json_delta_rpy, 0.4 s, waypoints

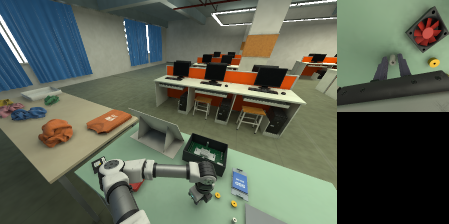R 537 -91 19, 0 0 -100, 64 -76 0, 25. Base. Camera 259 15 670, 85 14 -51, 16 -99 0

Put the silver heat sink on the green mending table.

{"arm": {"position": {"x": 3.4, "y": -0.3, "z": 38.4}, "rotation": {"roll": 0.0, "pitch": -0.1, "yaw": -2.0}, "grip": 0.60}, "base": {"forward": -0.1, "left": 0.0, "turn_left": 0.0}}
